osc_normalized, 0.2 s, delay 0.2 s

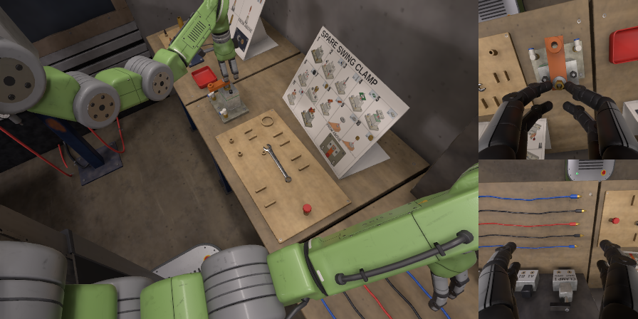R 561 -319 270, 0 0 -100, 0 100 0, 126, tips 18 -74 147, 18 74 147, -18 74 147, -18 -74 147. L 565 467 145, 0 0 -100, 22 98 0, 17, tips 19 16 146, 18 -17 147, -18 -16 146, -18 16 147. Base. Camera 299 -316 817, 15 53 -83, 88 -46 -14

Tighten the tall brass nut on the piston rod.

[0.000, 0.000, 0.000, 0.000, 0.000, 0.000, -1.00, 0.000, 0.000, 0.000, 0.000, 0.000, 0.000, 0.000, 0.000, 0.000, 0.000, 0.000, 0.000, -0.023, 0.044, 0.001, -0.002, 0.004, 0.710, 0.72, 0.000, 0.000, 0.000, 0.000, 0.000, 0.000, 0.000, 0.000, 0.000, 0.000, 0.000, 0.000, 0.000, 0.000, 0.000]
